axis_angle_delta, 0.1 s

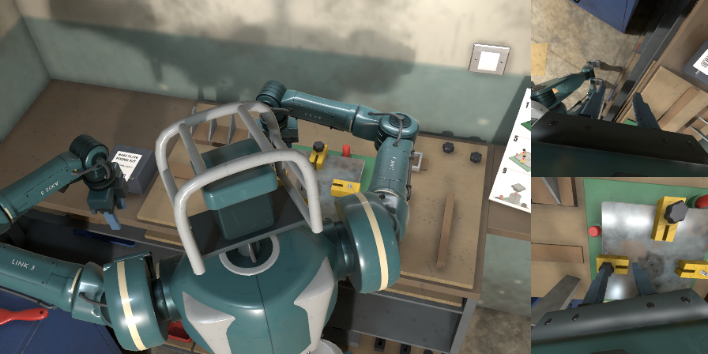R 506 -141 136, 1 0 -100, -23 -97 0, 44. L 366 266 221, 0 0 -100, 96 -27 0, 48. Base. Camera -535 24 1280, 65 -8 -76, -22 -97 -9

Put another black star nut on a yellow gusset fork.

right position: 0.0 -5.2 0.0; rotation: -0.04 0.05 1.00 13.5
left position: 0.0 -0.1 0.0
base: 0.0 0.0 0.0
